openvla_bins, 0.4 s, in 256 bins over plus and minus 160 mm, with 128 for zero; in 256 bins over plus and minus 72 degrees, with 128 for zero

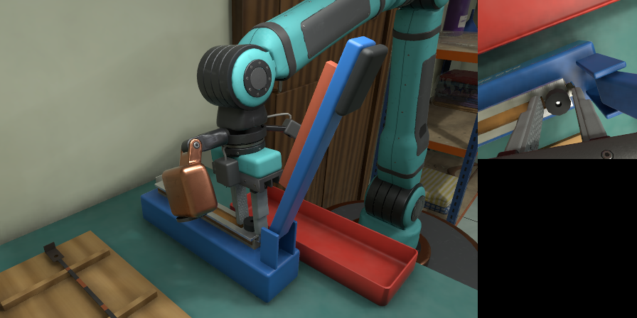R 20 96 580, 10 93 35, 62 21 -75, 34. Camera 442, 0 -90 -43

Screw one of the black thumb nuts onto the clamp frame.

129 128 127 122 68 105 78
